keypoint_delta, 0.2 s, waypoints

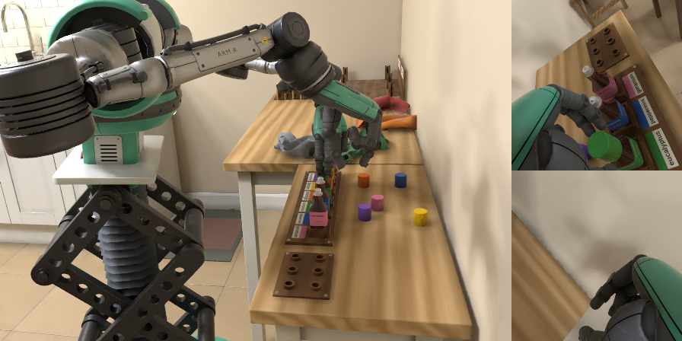R 133 272 738, 0 100 1, 100 0 10, 11, tips 15 29 124, 15 65 126, 6 44 74, -10 40 66, -21 39 60. L 128 410 1089, -1 100 2, 6 -1 100, 38, tips 15 -20 125, 24 -72 125, 6 -73 126, -10 -40 66, -22 -39 59. Camera 524, -2 35 93, 100 7 0

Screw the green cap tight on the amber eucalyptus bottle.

R500500500504500500496500499t500500500i499500499m500500500r500500500l500500500 L500500500470501497526500498t500500500m500500500r500500500l500500500
